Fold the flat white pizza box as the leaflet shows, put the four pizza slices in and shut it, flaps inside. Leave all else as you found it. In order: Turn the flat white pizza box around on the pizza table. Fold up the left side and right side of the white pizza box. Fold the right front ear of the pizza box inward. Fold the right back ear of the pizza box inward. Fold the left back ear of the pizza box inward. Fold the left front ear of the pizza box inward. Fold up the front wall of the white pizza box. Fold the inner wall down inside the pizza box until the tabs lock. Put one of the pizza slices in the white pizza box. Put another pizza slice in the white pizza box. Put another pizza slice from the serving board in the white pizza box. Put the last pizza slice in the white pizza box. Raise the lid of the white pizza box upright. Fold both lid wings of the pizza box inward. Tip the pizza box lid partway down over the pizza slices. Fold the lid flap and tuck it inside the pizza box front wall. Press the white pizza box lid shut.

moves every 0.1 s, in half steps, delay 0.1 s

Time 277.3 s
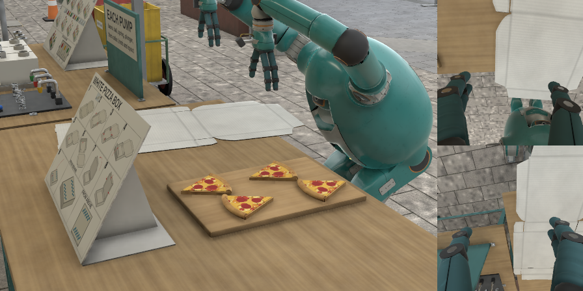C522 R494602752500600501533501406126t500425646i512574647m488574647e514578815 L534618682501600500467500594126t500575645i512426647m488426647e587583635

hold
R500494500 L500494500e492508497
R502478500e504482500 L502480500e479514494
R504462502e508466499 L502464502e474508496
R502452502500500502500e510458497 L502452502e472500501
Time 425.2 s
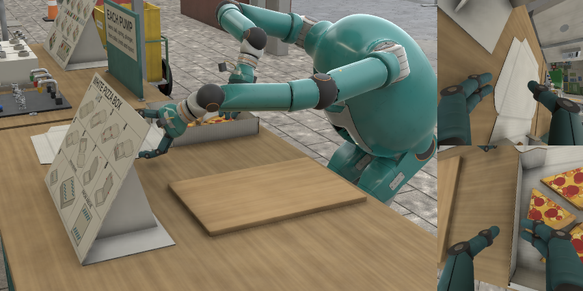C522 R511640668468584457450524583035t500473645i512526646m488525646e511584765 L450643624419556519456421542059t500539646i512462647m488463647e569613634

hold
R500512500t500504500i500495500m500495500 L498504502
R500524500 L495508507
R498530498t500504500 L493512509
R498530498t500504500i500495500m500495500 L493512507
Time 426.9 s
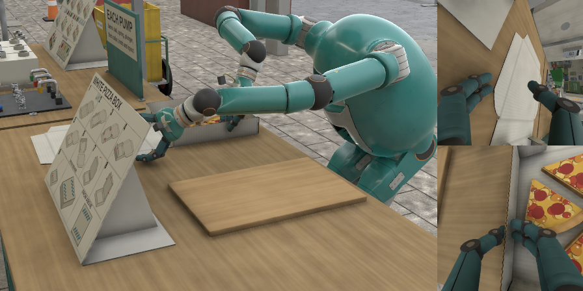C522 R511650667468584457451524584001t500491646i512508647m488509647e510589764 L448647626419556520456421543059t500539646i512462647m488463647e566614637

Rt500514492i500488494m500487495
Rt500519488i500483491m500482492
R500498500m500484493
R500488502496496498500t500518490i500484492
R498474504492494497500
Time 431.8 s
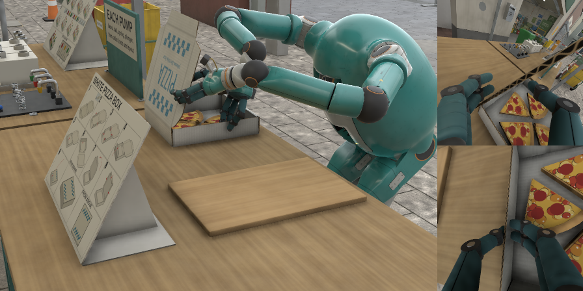C522 R511650667467584457451524584000t500491644i512506646m488507646e510589764 L478616655418530550539464585058t500539646i512463647m488464647e597616614

L502502500m500498500
L502502502
hold
L500502500m500499500
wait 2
Rt500510495i500493497m500493497 L481480490495490494500
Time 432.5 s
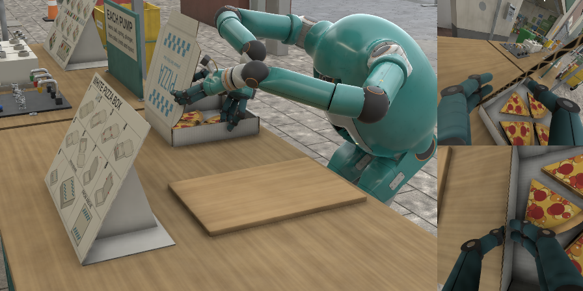C522 R511650667467584457451524584000t500491644i512506646m488507646e510589764 L478617655418530550539464585059t500539646i512463647m488462647e598616614

R500496500t500499500i500499500m500499500 L462460481493482489500
Rt500499500i500501500m500501500 L456450478493478489500
R500496500t500498500i500503500m500503500 L456456478491478489500m500501499
R502496498t500497500i500504500m500504500 L456454476491478489500
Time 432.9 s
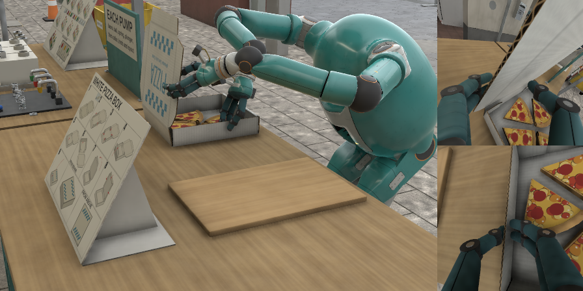C522 R511650667467584457451524584002t500488645i512508646m488508646e510589764 L470609651415538537525466591060t500539646i512463647m488461647e589605618

R500490500t500492500i500510500m500509500 L460458480493480489500
R500466502t500484500i500517500m500517500 L475472488495488492500
R496438504t500478500i500523500m500523500
R484430518496498502500t500481500i500521500m500521500 L500500498498498500500
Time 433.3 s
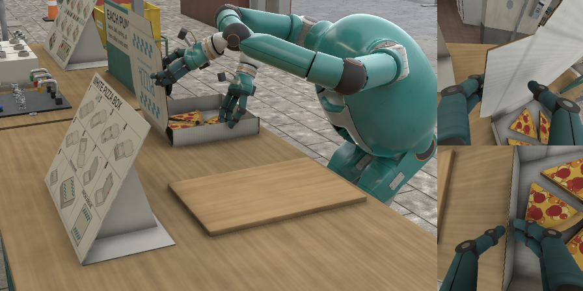C522 R510644667467584457451524584027t500477645i512520646m488520646e511585765 L463602647415545526512469594059t500539646i512463647m488462646e583599622

R467434533495496507500 L502500500m500501501
R451446553491496509500
R438456564489494511500e482484592
R432460568487494513500
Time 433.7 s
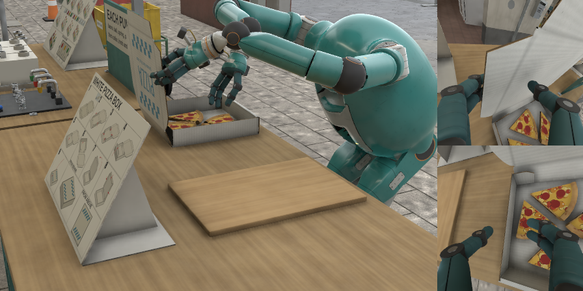C522 R502630676465580451447526581058t500462645i512537646m488537646e508580781 L463602647414545525512470595060t500539646i512463647m488462647e583599622

R434460568487494513500
R434460568487494511500
R432462568487494511500 Lm500502500
R432460568487494511500
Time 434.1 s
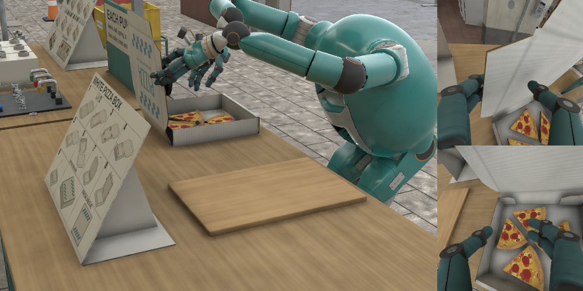C522 R489622689461572443442529576059t500462645i512537646m488537646e506581797 L463602647414545525512470595060t500539646i512463647m488462647e583599622

R432460570489494513500e512504585
R434460568487494513500e517502581
R434460566487494513500e519506573
R430464565487494513500e518512565 Lm500502499
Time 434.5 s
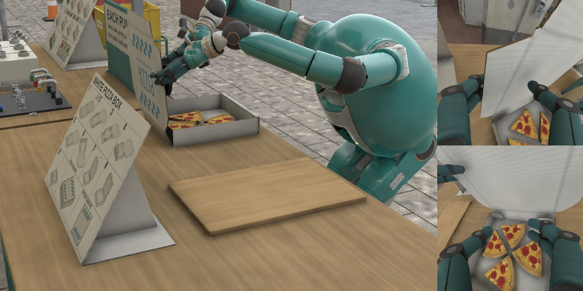C522 R474613703457562434435530570059t500462645i512537646m488537646e508582816 L463602647414545525512470595059t500539646i512463647m488462647e584599622

R425466561486494517500e517516557
R417476556486494521500e514520547
R410482548484492526500e509522533
R407486541483492530500
